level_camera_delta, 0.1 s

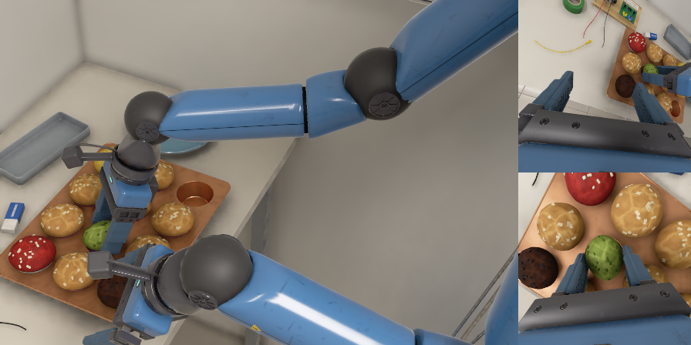R -197 868 795, -34 93 -13, -36 -1 93, 56. L -148 762 575, -59 73 35, 23 -26 94, 94. Camera 917, 3 68 74, 100 -5 0

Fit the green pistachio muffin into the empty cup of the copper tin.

R500500500500500500523
